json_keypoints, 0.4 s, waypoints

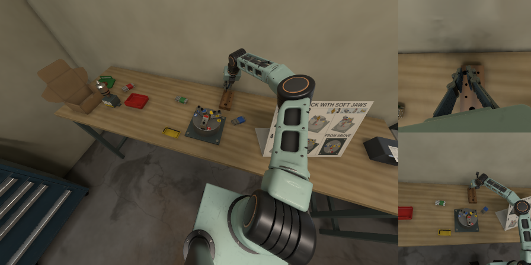R 781 207 923, 41 10 -90, 26 -97 1, 12. Base. Camera -13 157 1516, 52 17 -84, 31 -95 0
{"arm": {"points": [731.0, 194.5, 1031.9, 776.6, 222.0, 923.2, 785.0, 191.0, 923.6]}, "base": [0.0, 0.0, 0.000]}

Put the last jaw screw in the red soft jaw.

{"arm": {"points": [683.4, 202.1, 1096.5, 730.8, 223.7, 987.9, 736.0, 204.1, 988.1]}, "base": [0.0, 0.1, 0.000]}
